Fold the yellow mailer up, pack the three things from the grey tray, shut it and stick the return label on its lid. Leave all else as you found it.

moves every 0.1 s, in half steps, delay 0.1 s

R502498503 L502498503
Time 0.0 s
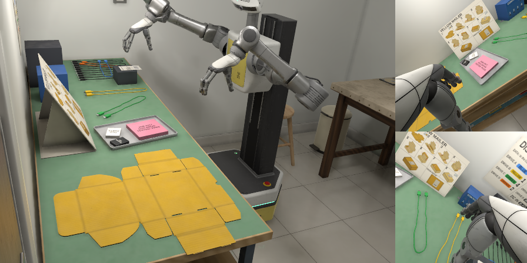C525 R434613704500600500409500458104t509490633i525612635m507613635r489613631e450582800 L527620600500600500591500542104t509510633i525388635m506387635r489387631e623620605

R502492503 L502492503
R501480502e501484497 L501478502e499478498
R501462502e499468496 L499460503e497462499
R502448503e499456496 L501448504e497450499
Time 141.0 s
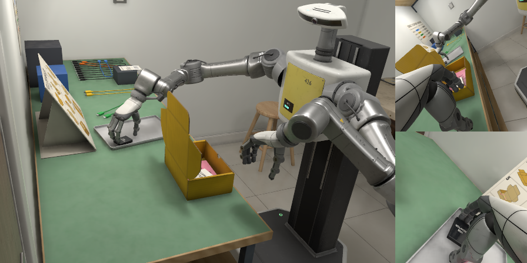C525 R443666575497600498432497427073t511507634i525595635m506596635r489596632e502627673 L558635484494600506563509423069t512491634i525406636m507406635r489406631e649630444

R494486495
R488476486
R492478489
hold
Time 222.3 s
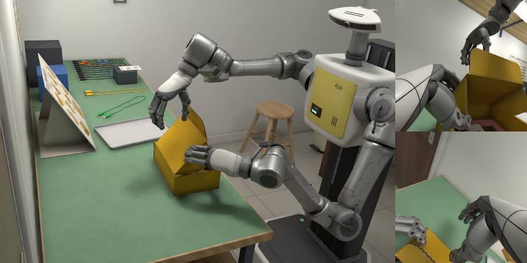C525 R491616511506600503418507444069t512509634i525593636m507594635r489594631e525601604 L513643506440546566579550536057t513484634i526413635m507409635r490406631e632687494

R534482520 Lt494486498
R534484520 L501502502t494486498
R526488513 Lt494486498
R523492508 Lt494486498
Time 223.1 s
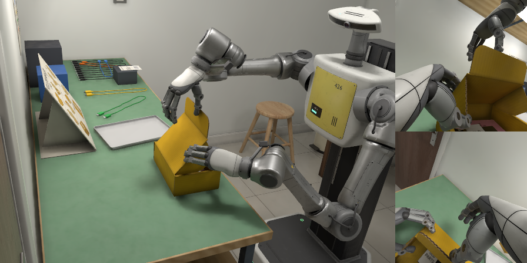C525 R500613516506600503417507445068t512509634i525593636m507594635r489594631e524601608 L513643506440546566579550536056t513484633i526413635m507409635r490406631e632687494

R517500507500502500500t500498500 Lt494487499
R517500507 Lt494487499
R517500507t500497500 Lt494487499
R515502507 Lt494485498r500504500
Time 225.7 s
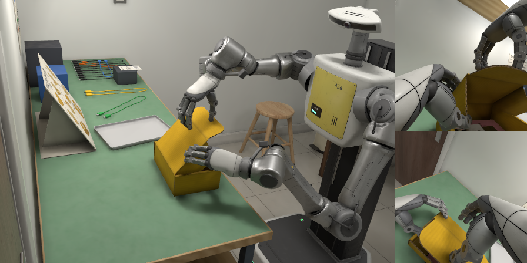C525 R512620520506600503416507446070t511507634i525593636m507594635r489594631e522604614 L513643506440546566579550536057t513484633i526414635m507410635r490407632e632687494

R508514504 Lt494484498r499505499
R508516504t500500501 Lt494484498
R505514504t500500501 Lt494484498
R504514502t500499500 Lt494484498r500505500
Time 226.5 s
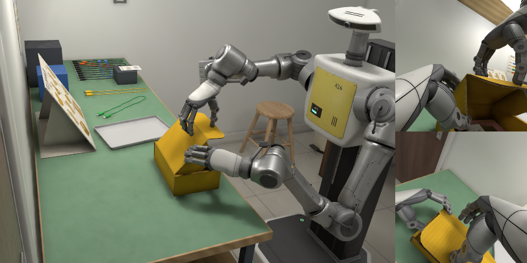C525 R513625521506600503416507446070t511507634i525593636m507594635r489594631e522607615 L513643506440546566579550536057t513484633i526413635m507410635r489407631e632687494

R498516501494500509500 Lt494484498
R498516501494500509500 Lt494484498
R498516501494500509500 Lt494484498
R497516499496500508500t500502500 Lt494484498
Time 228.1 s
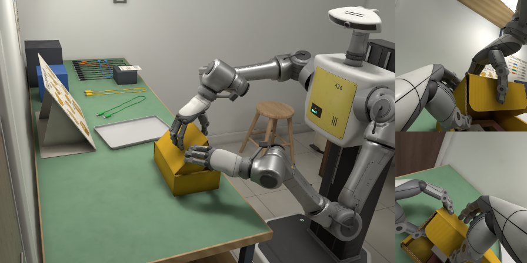C525 R507637518506600504416507446071t511506634i525593636m507594635r489594631e523613615 L513643506440545566578551536057t513484633i526414635m507410635r490407631e632687494

R501500502t501507500 Lt495489499i499507499m499507499r500504500
R509490506498500504500 Lt499497500i500502500m500502500r500501500
R517482507496500505500t501507500 Lt500501500i500499500m500499500r500499500
R521476510496500505500
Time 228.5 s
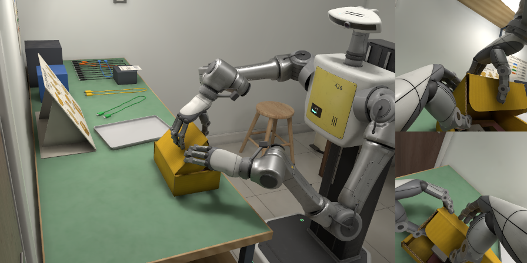C525 R508636519505600503416506446069t512508634i525593636m507594635r489594631e523614615 L513643505440545566578550536058t513485634i526412635m508409635r490406631e632687494

R522474511496500505500 Lt500501500r500499500
R522474511496500505500t501505500e496484508 Lt500501500i499500500m499500500
R521476510498500504500e497488507 L503500498t499504500i500497500m500498500r500497500
R515484507e499496503 L509498482t499508500i499492500m499493500r500493500
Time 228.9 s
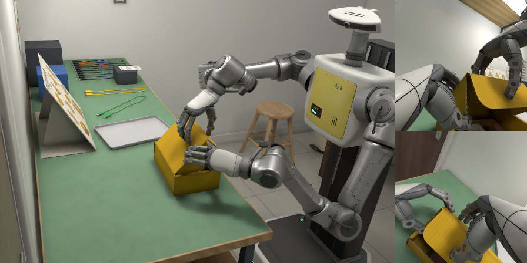C525 R512631520501600500416501446066t512511634i525593636m507594635r489594631e522612617 L513643505441546566579550536062t513486633i526410635m507407635r490404631e632687494

Rt500502500 L517496464t498511500i499487500m499489500r499490500
Rt500500499 L521496454t498510500i499490500
Rt500499500 L517496454499502498500m500497500r499497500
Rt500498500 L499504467492512491500m500501500r500501500
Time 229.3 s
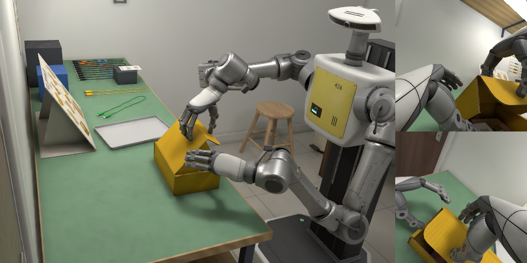C525 R513630521501600500416501446066t512512634i525593636m507594635r489594631e522611617 L516643498441546566579549536085t511498634i525398636m507396635r489394631e635686489

L480512475484520484500i500501500m500502500r500502500
Rt500498500 L472514478480524482500r500503500
Rt500498500 L471514479480524482500m500501500
Rt500498500 L471514479479524480500
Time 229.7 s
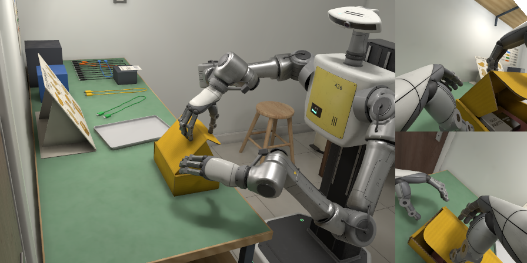C525 R513630521501600501416501446067t512510634i525593636m507594635r489594631e522611617 L513646492456559568588544519085t510499634i525399635m507398635r489397631e632676475

Rt500498500 L471514479481524479500
Rt500498500 L472514481479522480500
L472514481480522482500
L471514483480524482500
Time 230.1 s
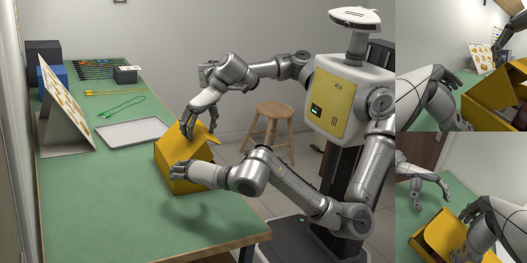C525 R513630521501600501416501446069t512508634i525593636m507594635r489594631e522611617 L507651488477573565595532498085t510499634i525399635m507398635r489398631e623662465

L469514490479524480500
L462514505479522480500
L459514521480522482500
L453516538480524482500
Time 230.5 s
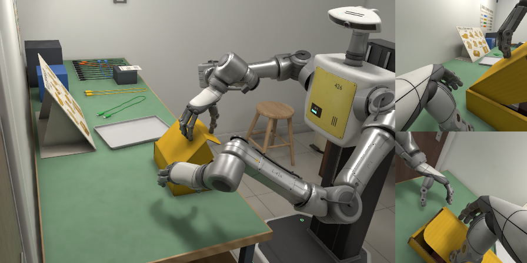C525 R513630521501600501416501446070t512508634i525593636m507594635r489594631e522611617 L501655486499582557596517478085t510499634i525399635m507398635r489398631e610648463

L460514547480522482500
L490510553483518485500
L520508550486512490500
Rt500500501 L523504530492506496500
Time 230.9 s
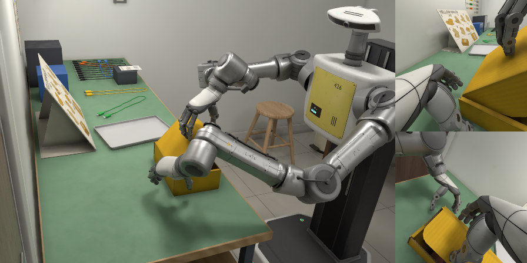C525 R513630521501600501416501446070t512507634i525593636m507594635r489594631e522611617 L496659495517588545593502462085t510499634i525399635m507398635r489398631e595637470

hold
hold
L501498502
Rt500501500
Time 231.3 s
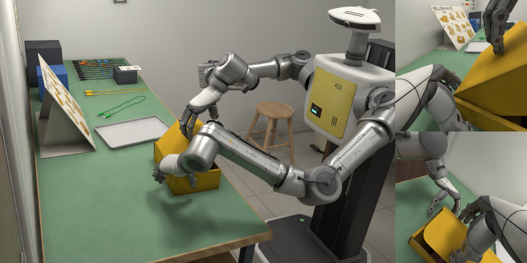C525 R513630521501600501416501446070t511507635i525593636m507594635r489594631e522611617 L498659497518588543592500461085t510499634i525399635m507398635r489398631e596638470

hold
R501500502498500504500t500501499
R498510501496502508500t500501499
R496520501492502510500
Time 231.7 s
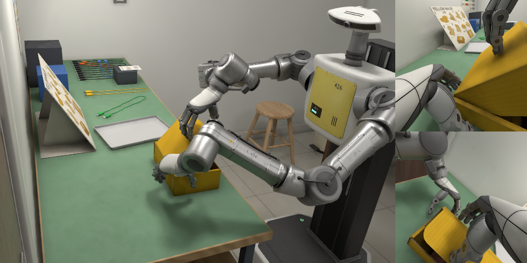C525 R513630521500600500416499446070t511507634i525593636m507594635r489594631e522611617 L498659497518588543592500461085t510499634i525399635m507398635r489398631e596638470

R496524501491500511500t500502500
R494528499492500510500
R487534495
R483538493500500500500
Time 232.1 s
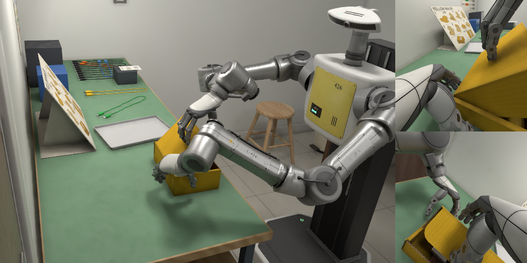C525 R511635520493600495416491447070t512508634i525593636m507594635r489594631e522616620 L498659497518588543592500461085t510499634i525399635m507398635r489398631e596638470

R484540494
R491538497
R499534503498500504500
R506528505496500508500t501504500
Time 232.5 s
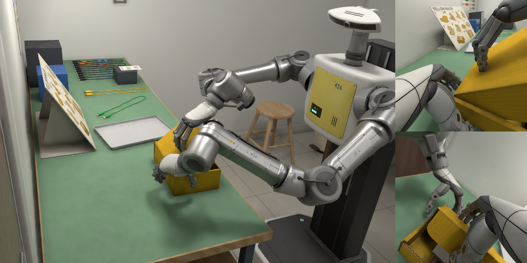C525 R508643519493600495416492447072t511506634i525594636m507594635r489594631e523620620 L498659497518588543592500461085t510499634i525399635m507398635r489398631e596638470

R510526508494500509500t501505501i500499500
R513524508496500508500r500499500e502518513
R516524509t500508500i500496500m500497500r500495500
R516520509t501509500i500494500m500495500
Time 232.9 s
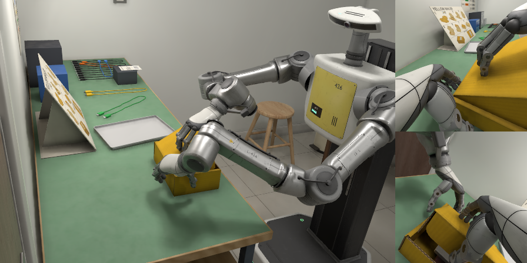C525 R510646520486599491417483447075t511506634i525597635m507597635r489594631e524624622 L498659497518588543592500461085t510499634i525399635m507398635r489398631e596638470

R512514506t500508500
R508508504504498495500t500507500
Rt500508500m500494501
Rt500507500
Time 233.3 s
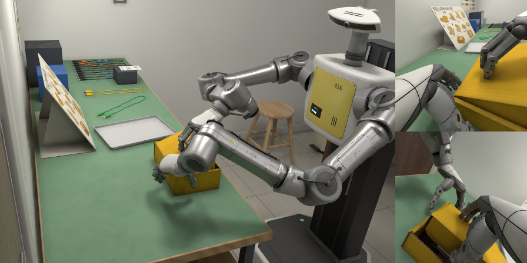C525 R512647520486599491417483447074t512508634i525597635m507598635r489590631e524625623 L498659497518588543592500461085t510499634i525399635m507398635r489398631e596638470

Rt500507500
R504508502t500505500i500495500m500495500
R508510504t500501500i500499500m500499500
R512512506504498492500t500499500i500501500m500501500r500501500
R512514506510498483500
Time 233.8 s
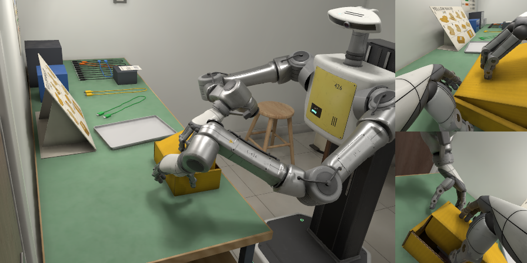C525 R512648521486599491417484447077t511507634i525599635m506601635r489591631e524625623 L498659497518588543592500461085t510499634i525399635m507398635r489398631e596638470

R509512506516498477500t500501500i500499500m500499500r500499500
R507510503516498474500t500502500i500499500m500498500r500499500
R507512503516500477500t500500501i500500501m500499500r500503500
R504510502510500486500t499497500i500502501m500499501r500508500
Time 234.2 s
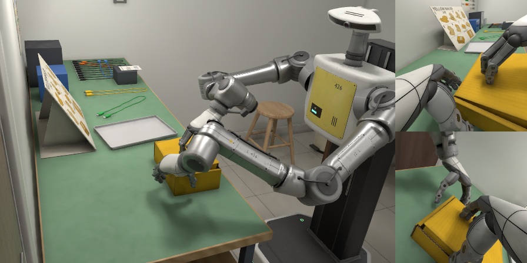C525 R514649522500600499416499446084t511503634i525601634m506606634r489591631e524624622 L498659497518588543592500461085t510499634i525399635m507398635r489398631e596638470

R504512502m501499502r500510500
R502514503m501498502r500508500
hold
Rm501497502
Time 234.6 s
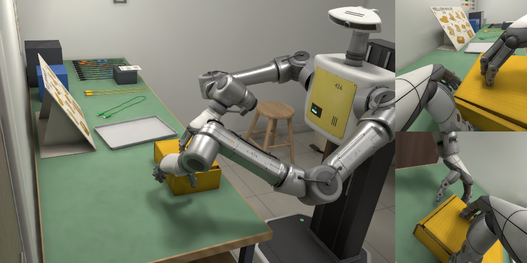C525 R515649522502600501416502446088t510501634i525603635m506607635r489602631e524623620 L498659498518588543592500461085t510499634i525399635m507398635r489398631e596638470

Ri499500500m501497502
R502506506503500493500t500502500i500498500m500496501r500498500 L501498494502498499500t500497500i500502500m500502500r500503500
R494478519499500491500t501505500i500494500m500493501r500495500 L504494468507490500500t501493500i500505500m500506500r500506500
R483452539490502490500t501508500i500491500m500489500r500492500 L509490440514480503500t502490500i500508500m500509500r500509500
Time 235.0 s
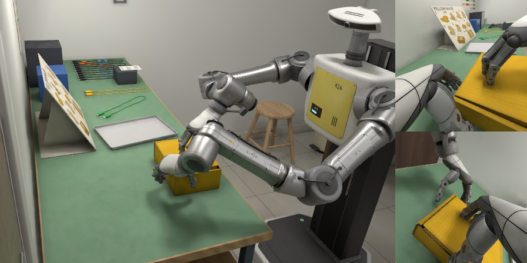C525 R514649522503600501416503446087t511501634i525602635m507606635r489601631e524623621 L498659496518588544593500462082t511498634i525400635m507399635r489399631e596638470

R470454562478506489500t502510500i500490500m500489500r500490500e493502581 L523492435518472505500t502489500i500510500m500510500r500511500
R461478581469508487500t502511500i500489500m500489500r500489500e502526611 L533496446519468504500t502489500i500511500m500511500r500511500
R453496591466508487500t502511500i500489500m500489500r500489500 L536502460521468502500t502489501i500511500m500511500r500511500
R452502592466510487500t502510500i500489500m500489500r500489500 L534504472521468502500t502490501i500511500m500511500r500511500
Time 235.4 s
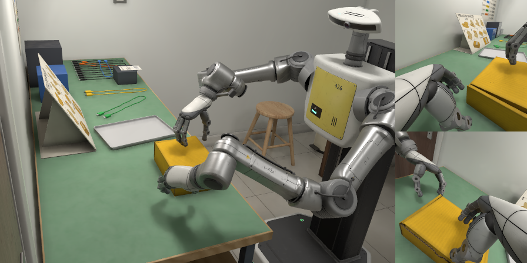C525 R508642535510598484414501449061t512513634i525589635m507591635r489589631e522624636 L502658484506582557598506482057t513485634i525412635m507412635r489412631e605644463

R453502591466510487500t502509500i500489500m500489500r500489500 L535506488522468504500t501491500i500511500m500511500r500511500
R455502590466510487500t501509500i500495500m500489500r500495500 L536508499522468504500t500498500i500503500m500502500r500505500
R454502588468508488500t500502500i500495500m500495500r500495500 L537510511522468504500t501487497i499508498m500505499r500504500
R456506584466508490500t500502500i500497500m500496500 L535510519521468502500t500499500i500502500m500502500r500501500
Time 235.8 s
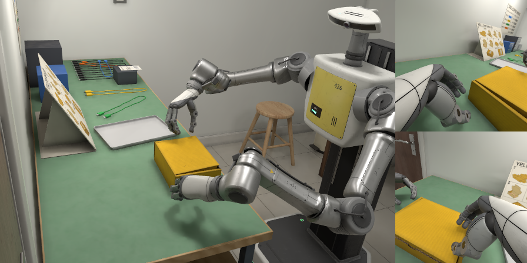C525 R498642552517590460410497456037t514524634i525578635m507577635r489578631e529634661 L509659482489572569599510507038t514476634i525422635m507422635r489423631e619656461

R464518567465510488500t500499500i500499500m500499500 L535512522523468501500t500499500m500501500
R474532547465510488500t500507499i500496499m500497499 L533510523522468504500t500490498i500506499m500504499e550568541
R482546527466510487500t500501500i500499500m500499500 L535512522522468504500t500501500i500501500m500501500
R489554515466510487500t500501500 L532510529522470504500t500495499i500504499m500503499
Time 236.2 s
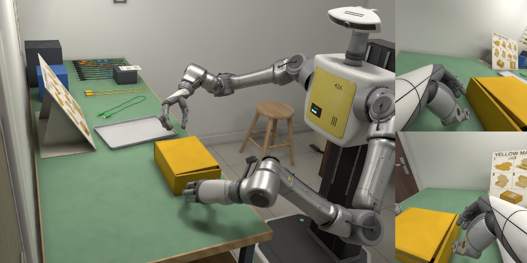C525 R491646564521576438408495462031t515527634i525574635m507574635r489575632e539643678 L515660486470560574595509531025t516468633i525429635m507426635r489424631e632669466

R492558506466510490500t500507499i499496500m500498500 L523510540519472504500t499507502i500496501m500499501
R497560499466510490500t500500501i500501500m500501500 L511508548517476503500t499504501
R504556485469508490500i500501500m500501500 L505504535i500497501
R509544472474508491500t499496501 L501500516504496499500
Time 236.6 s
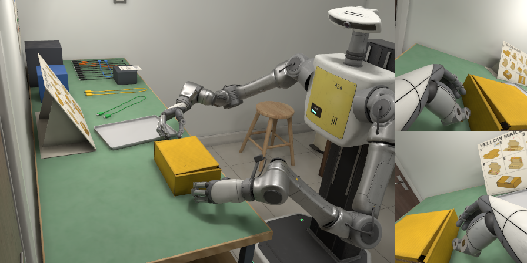C525 R489658564522557421405495470028t515529634i524573635m507574635r489575632e551658681 L518662494455550574587505549031t515472634i525426635m507425635r489424631e640682479

R509524474 L501500502
hold
hold
hold
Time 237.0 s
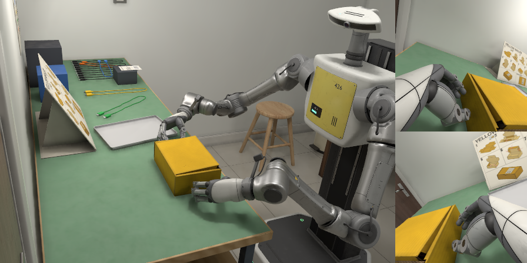C525 R490662560521549416404495473032t515527634i525575635m507575635r489575632e556667676 L518662495454550574586505550032t515473634i525425636m507425635r489424631e640683481

hold
hold
R502498499
R503498498
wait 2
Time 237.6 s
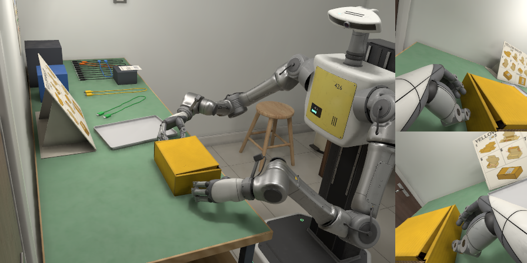C525 R490662560521550416404495473032t515527634i525575635m507575635r489575632e556667676 L518662495455550574586505550032t515473634i525425636m507425635r489424631e640683481

L501498502
R504498495 L499498506
R506498488 L496498512
R507498483 L496498515
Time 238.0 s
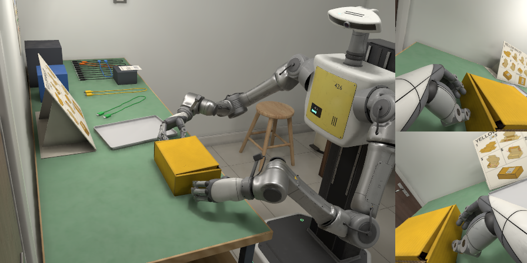C525 R491662559521550416404495473032t515527634i525575635m507575635r489575632e556667676 L518662495455550574586505550032t515473634i525425636m507425635r489424631e640683481

R507498483 L497498514
R508498487 L498498511
Rt500499500
R508498490497500499500 L496498512501500502500t499503501
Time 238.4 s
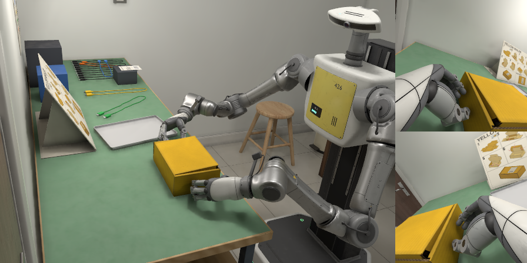C525 R491662558522550416404495472030t515528634i525575635m507575635r489575632e556668674 L517662496455550574587505550029t515471633i525425636m507425635r489424631e639683482

Lt499504501
Rt499497501
Rt499496501 Lt499505501
R506496488
R505486487503502493500t499495501 L497492509505498494500
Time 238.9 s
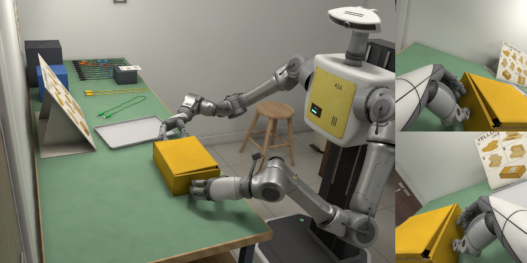C525 R491662558522550416404495472030t515529634i525575635m507575635r489575632e556667675 L517662496455550574587505549030t515472634i525426636m507425635r489424631e639683482

R501476484508502487500 L495486506511498488500t499505502
R496462481514502481500e447456480 L488480504516498481500
R491458477519500475500e436440474 L484476501520500476500t499505501
R487452475521500471500e430432463 L480476499522500472500
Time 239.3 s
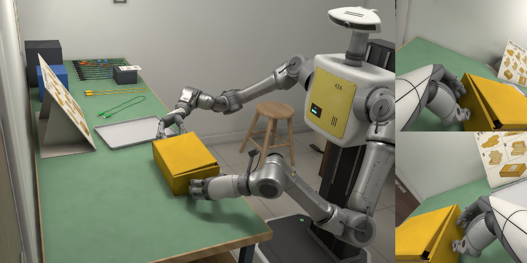C525 R489657557527553420404507472032t515527634i525575635m507575635r489575632e550662674 L516659495460548578586492550032t515473635i525426636m507425635r489424631e635681479

R483452473523502470500t499496501 L479476498523498470500
R481452469523502470500 L478478496524498468500
R480454468523502470500 L477476494524498468500
R477458467524502468500 L475480495524498468500
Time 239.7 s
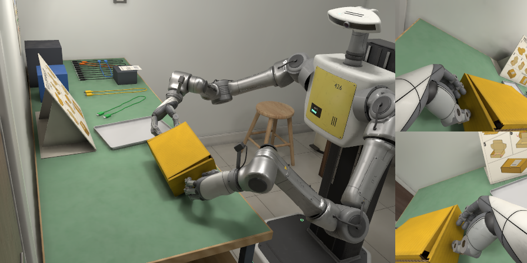C525 R485648553540558429408531475032t515526634i525575635m507575635r489575632e537647666 L512655492470542586582466546033t514475634i525426636m507425635r489424631e626673474

R476460466524502468500 L475480495523498470500
R476464466524502471500 L475484495521498471500t500502501
R477470467522502472500t499497501 L477486494519498472500
R480474468520502476500 L478488496518498473500t500501500
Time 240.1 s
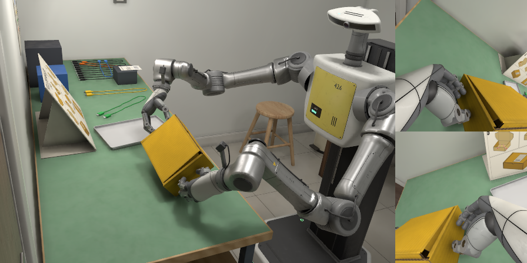C525 R478641549552559439418554482032t515527634i525575635m507575635r489575632e526632653 L508652489478533592572443538033t514475635i525426636m507425635r489424631e616664471

R480478468518500477500 L479488498517498476500
R482482471516500481500 L482490498514498478500
R489486474514502485500 L486492500512498482500
R497490482
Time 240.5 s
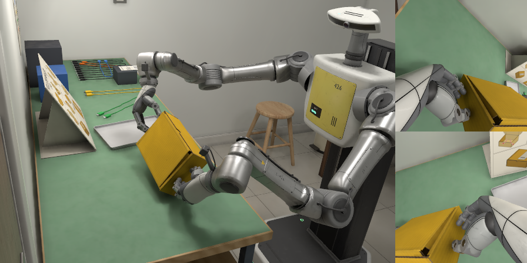C525 R473638545562557446428569489032t515527635i525575635m507575635r489575632e522620638 L504650486483525595562427530031t515473634i525426636m507425635r489424631e609656470

L497494509
R510498493t499496500
hold
Lt499504501
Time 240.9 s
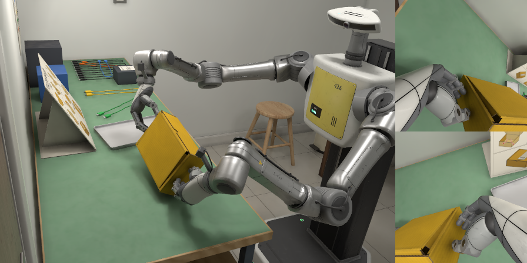C525 R472637544563557447429570491031t515527634i525575635m507575635r489575632e521617634 L504650486484524596560425529031t515472634i525426636m507425635r489424631e607654470

R510500493
R519504499496500508500 L504496517495498506500
R529510507489500515500 L510498522489498515500
R539518514482502523500 L519500528482498523500
R545522520476502529500 L523502530478500528500
